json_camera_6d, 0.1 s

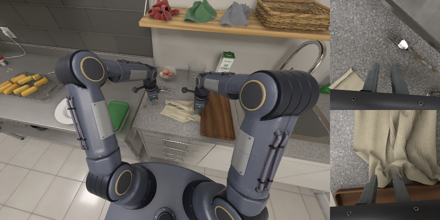R 182 2 713, 0 59 81, 19 -79 58, 27. L -80 -52 767, 0 59 81, -37 -75 55, 21. Base. Head 11 54. Camera 635, 0 -59 -81
{"right": {"position": [0.182, 0.002, 0.713], "rotation": [-0.981, -0.154, 0.116, 0.193, -0.791, 0.581], "gripper": 0.027}, "left": {"position": [-0.080, -0.052, 0.767], "rotation": [-0.930, 0.297, -0.216, -0.368, -0.751, 0.548], "gripper": 0.021}, "base": [0.000, 0.000, 0.000], "head": [0.199, 0.937]}

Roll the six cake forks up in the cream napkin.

{"right": {"position": [0.185, 0.013, 0.707], "rotation": [-0.981, -0.154, 0.117, 0.194, -0.790, 0.582], "gripper": 0.024}, "left": {"position": [-0.065, -0.040, 0.757], "rotation": [-0.979, 0.165, -0.119, -0.204, -0.790, 0.578], "gripper": 0.023}, "base": [0.000, 0.000, 0.000], "head": [0.199, 0.937]}
